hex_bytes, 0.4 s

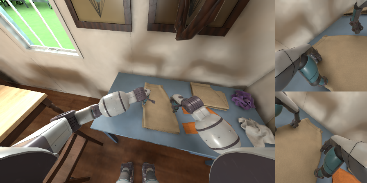R 299 685 379, 0 100 -1, 5 1 100, 73, tips 22 12 153, 30 105 155, 6 105 155. L 73 706 455, 0 100 1, -34 1 -94, 69, tips 21 -13 153, 30 -102 155, 6 -103 155. Base. Head 0 52. Camera 1541, 0 79 61, 100 0 0

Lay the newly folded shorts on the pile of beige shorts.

8E78C785D7FF8118A77AD80085C8007FF7BC8018017DA8017F38157F27E97FB77E6BD800800800800800800800800800800800800800800
